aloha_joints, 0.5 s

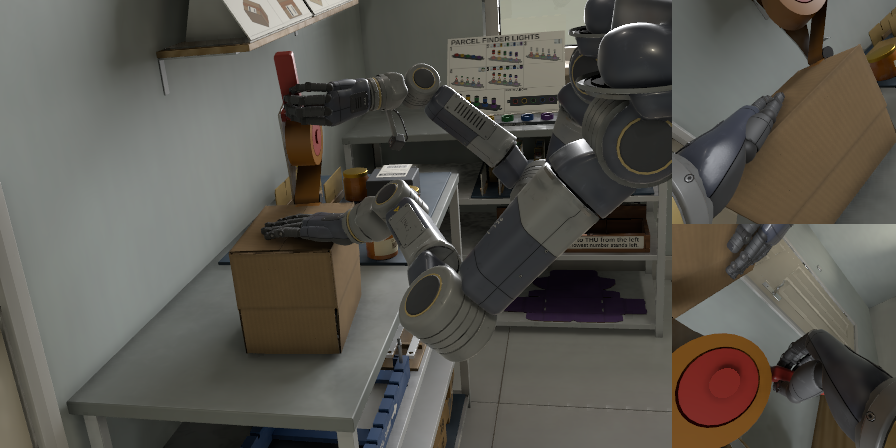R joints 45 39 -31 99 73 -52 -129, 627 -245 381, 100 -7 7, 8 99 -7, 17, tips 11 26 125, 20 56 123, 5 60 124, -12 63 122, -26 64 110. L joints 8 49 -76 83 -6 -54 62, 578 -106 135, 43 -18 -88, -82 32 -47, 29, tips 55 -104 75, 27 -143 97, 4 -153 103, -18 -144 98, -40 -123 85. Torso joints 565. Base. Camera 168 1149 668, 26 -91 -33, -96 -24 -11
[0.145, 0.853, -1.330, 1.442, -0.102, -0.935, 1.084, 0.30, 0.055, -0.104, 0.075, 0.027, -0.143, 0.097, 0.004, -0.153, 0.103, -0.018, -0.144, 0.098, -0.040, -0.123, 0.085, 0.785, 0.680, -0.545, 1.736, 1.270, -0.900, -2.255, 0.17, 0.011, 0.026, 0.125, 0.020, 0.056, 0.123, 0.005, 0.060, 0.124, -0.012, 0.063, 0.122, -0.026, 0.064, 0.110, 0.565, 0.000, 0.000, 0.000]

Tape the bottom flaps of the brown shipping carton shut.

[0.136, 0.855, -1.335, 1.418, -0.082, -0.939, 1.076, 0.29, 0.056, -0.103, 0.076, 0.027, -0.142, 0.099, 0.004, -0.152, 0.103, -0.018, -0.148, 0.092, -0.040, -0.123, 0.084, 0.752, 0.686, -0.594, 1.777, 1.145, -0.905, -2.220, 0.01, 0.030, 0.073, 0.101, 0.020, 0.046, 0.120, 0.005, 0.055, 0.122, -0.012, 0.056, 0.120, -0.034, 0.059, 0.109, 0.564, 0.000, 0.000, 0.000]
